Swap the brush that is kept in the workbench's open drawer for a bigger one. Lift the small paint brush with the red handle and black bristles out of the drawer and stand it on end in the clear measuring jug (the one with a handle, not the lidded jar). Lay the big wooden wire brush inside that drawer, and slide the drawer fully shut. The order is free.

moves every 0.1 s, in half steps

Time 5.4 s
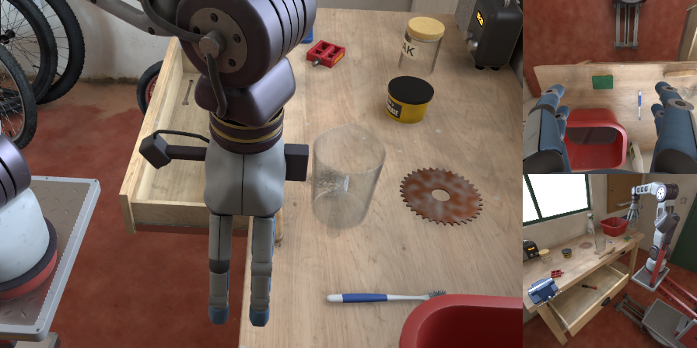C543 R497612342499600500504500600126t518426647i518574647m482574647r482426647e415541389

hold
R500496500
R499488502e498488499
R497476500e496476499
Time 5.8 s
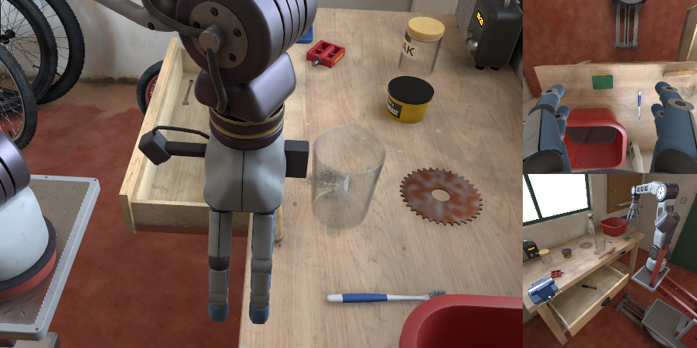C543 R497610342499600500504500600126t518426647i518574647m482574647r482426647e415540389

R497462500e495466496
R498454499e495462496
R497448500e495460496
R499454502e495460496
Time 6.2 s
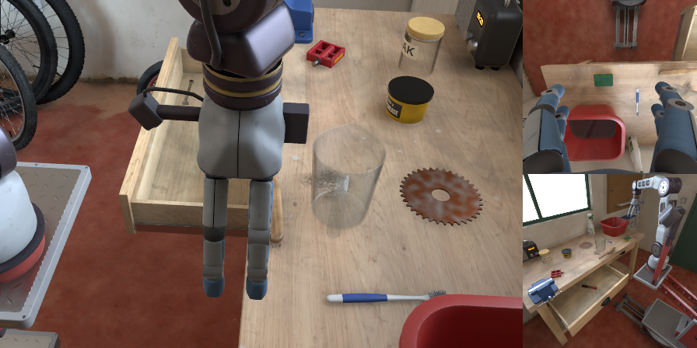C543 R496600342499600500504500600126t518426647i518574647m482574647r482426647e414532388

R500456500e497460495
R498456499e497460495
R498456499e494462495
R500460500e494464495
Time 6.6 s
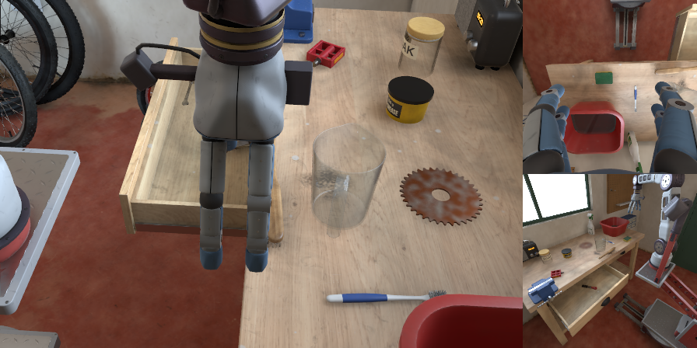C543 R496591342499600500504500600126t518426647i518574647m482574647r482426647e413524387

R500462500e497464495
R499458502e495464493
R499456502e494464495
R500460500e495464493
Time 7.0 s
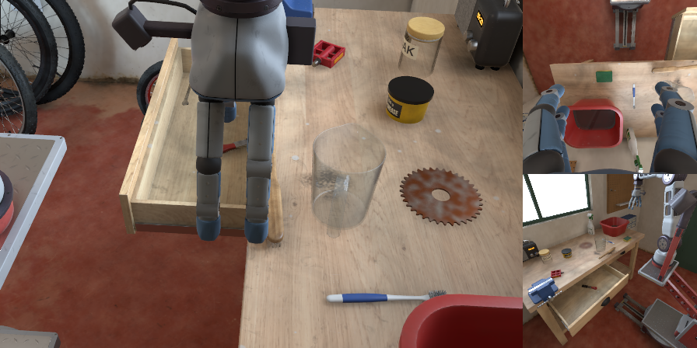C543 R496582342499600500505500600126t518426647i518574647m482574647r482426647e412516386

R501460498e496464492
R500456500e496464492
R500458500e496466492
R501458498e496468492
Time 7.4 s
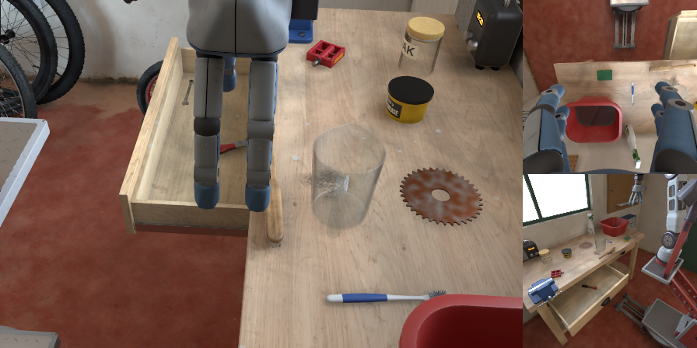C543 R496573342499600500504500600126t518426647i518574647m482574647r482426647e411509384

R504464498e499470492
R506474499e499474492
R506488502
R504498501
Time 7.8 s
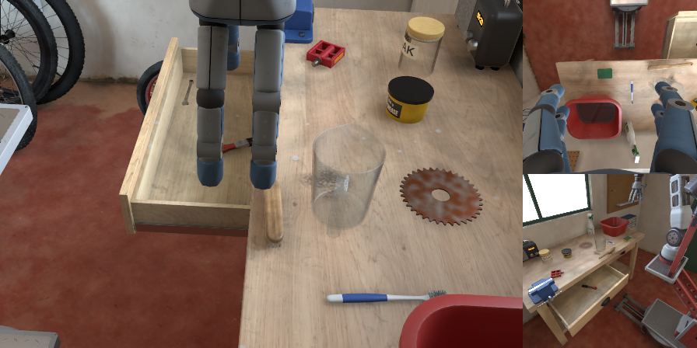C543 R497568342499600500504500600126t518426647i518574647m482574647r482426647e411504383

R503502500
hold
hold
R498518519500508500500t500501500
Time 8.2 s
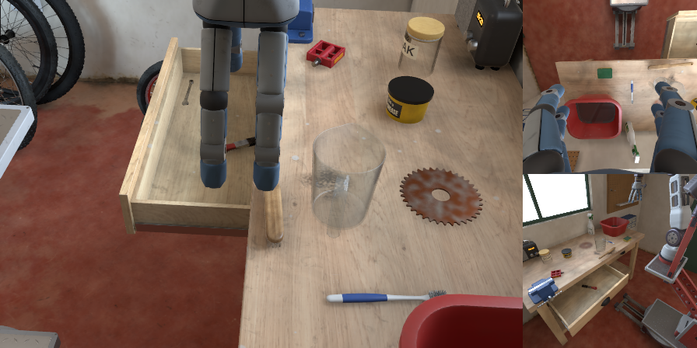C543 R497569342499600500505500600126t518426647i518574647m482574647r482426647e412504383

R495536537500518500500t500504500i500496500m500496500r500504500
R493554559500528500500t500507500i500493500m500493500r500507500
R493564572500536500500t500509500i500490500m500490500r500510500
R491572583501538498500t500510500i500490500m500490500r500510500
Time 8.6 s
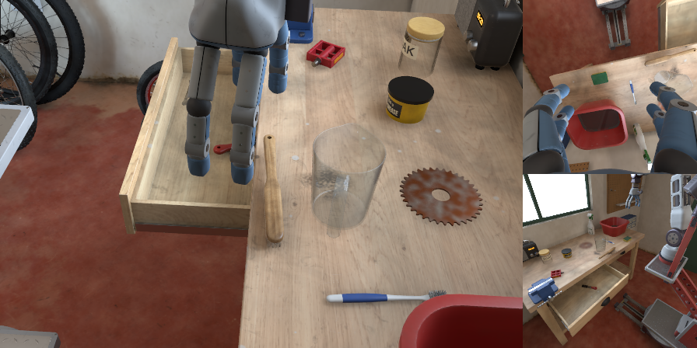C543 R496581355499600500527500596113t518435647i518564647m482564647r482436647e409502387

R490574585501540498500t500508500i500490500m500490500r500510500
R487572585502540501500t500507500i500490500m500490500r500510500
R488572584502540501500t500505500i500489500m500489500r500511500
R486572584501540498500t500506500i500489500m500489500r500511500
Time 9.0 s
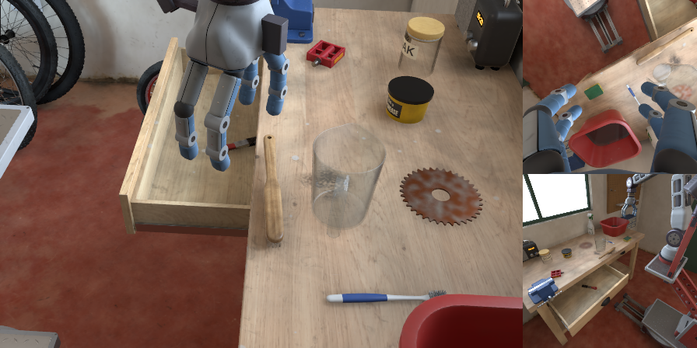C543 R493597373499600500553500585091t518445647i518551647m482551647r482448647e407501393

R484572585501540498500t500506500i500489500m500489500r500511500
R484574585502540501500t500507500i500489500m500489500r500511500
R486574584502540501500t500508500i500489500m500489500r500511500
R484572585500540500500t500509500i500489500m500489500r500511500
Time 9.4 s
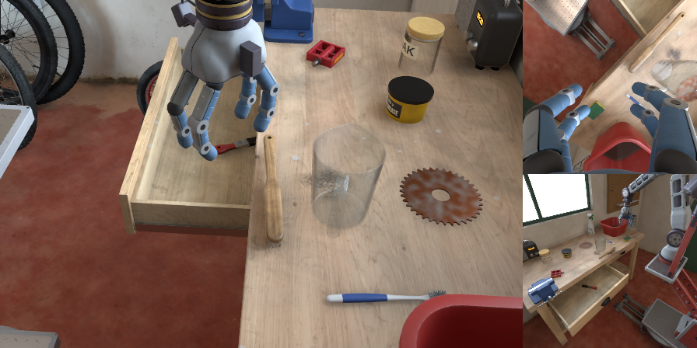C543 R489613391499600500576500566069t518454647i518538647m482538647r482462647e408501397

R482572586501540498500t500509500i500494500m500494500r500506500
R482572586501540498500t500508500i500495500m500495500r500505500
R483572584503540500500t500509500i500495500m500495500r500505500
R484572585502540501500t500505500
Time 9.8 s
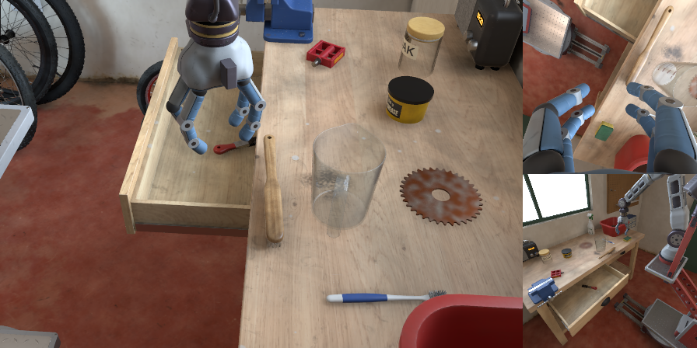C543 R485628409500600500591500541051t518465647i518531647m482531647r482469647e412503403

R483572584500540500500t500505500
R482574586500540500500t500504499i500495499m500495499r500505499
R482572586501540498500t500510498i500487497m500487497r500513497
R482572586503540500500t500502500i500501500m500501500r500499500
